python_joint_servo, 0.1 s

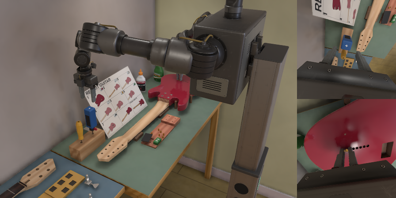R joints 74 48 -123 52 -46 17 14, 513 -583 88, 0 0 -100, -100 1 0, 13. L joints 98 15 -119 67 -68 17 52, 635 209 286, 0 0 -100, -100 2 0, 60. Torso joints 939. Base. Camera -228 1084 951, 45 -75 -49, -86 -51 -1
right.servo_j([1.298, 0.846, -2.153, 0.908, -0.807, 0.292, 0.246])
right.gripper.move(0.013)
left.servo_j([1.712, 0.269, -2.075, 1.165, -1.183, 0.304, 0.903])
left.gripper.move(0.060)
torso.move(0.939)
base.move(0.000, 0.000, 0.000)

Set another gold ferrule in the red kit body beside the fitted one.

right.servo_j([1.302, 0.852, -2.151, 0.920, -0.811, 0.286, 0.251])
right.gripper.move(0.022)
left.servo_j([1.712, 0.269, -2.075, 1.166, -1.183, 0.304, 0.903])
